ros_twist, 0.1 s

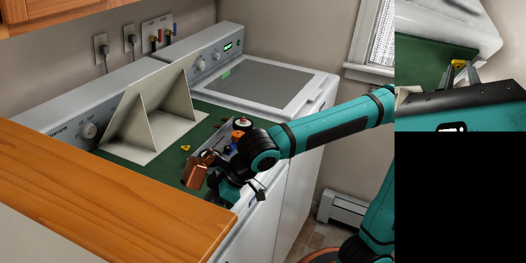R 453 447 42, 46 32 -83, -58 82 0, 29. Camera 56 1133 743, 45 -73 -51, -84 -54 3

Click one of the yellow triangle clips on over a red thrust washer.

twist: {linear: {x: 0.086, y: -0.185, z: 0.062}, angular: {x: 0.00, y: 0.00, z: 0.00}}
gripper: {position: 0.000}
